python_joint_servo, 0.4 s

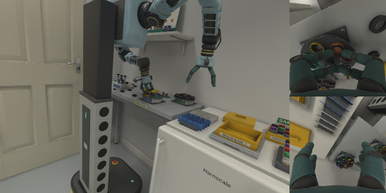R joints 61 120 -86 135 88 -55 -105, 276 -416 1051, 14 9 -99, -51 86 1, 112, tips 19 -66 131, 19 66 131, -19 66 131, -19 -66 131. L joints 46 11 -104 109 27 -85 -4, 257 -55 896, 24 -9 -97, 34 94 0, 14, tips 19 14 109, 19 -16 109, -19 -7 105, -19 7 105. Torso joints 857. Base. Camera -471 -755 1130, 69 68 -25, 72 -68 11
right.servo_j([1.061, 2.094, -1.503, 2.362, 1.529, -0.962, -1.829])
right.gripper.move(0.112)
right.move_thumb(0.019, -0.066, 0.131)
right.move_index(0.019, 0.066, 0.131)
right.move_middle(-0.019, 0.066, 0.131)
right.move_ring(-0.019, -0.066, 0.131)
left.servo_j([0.805, 0.198, -1.813, 1.906, 0.468, -1.485, -0.066])
left.gripper.move(0.014)
left.move_thumb(0.019, 0.014, 0.109)
left.move_index(0.019, -0.016, 0.109)
left.move_middle(-0.019, -0.007, 0.105)
left.move_ring(-0.019, 0.007, 0.105)
torso.move(0.857)
base.move(0.000, 0.000, 0.000)

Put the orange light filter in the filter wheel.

right.servo_j([1.061, 2.094, -1.503, 2.365, 1.527, -0.962, -1.827])
left.servo_j([0.891, 0.416, -1.763, 2.093, 0.533, -1.473, -0.134])
left.gripper.move(0.025)
left.move_thumb(0.019, 0.020, 0.109)
left.move_index(0.019, -0.021, 0.109)
left.move_middle(-0.019, -0.019, 0.108)
left.move_ring(-0.019, 0.019, 0.108)
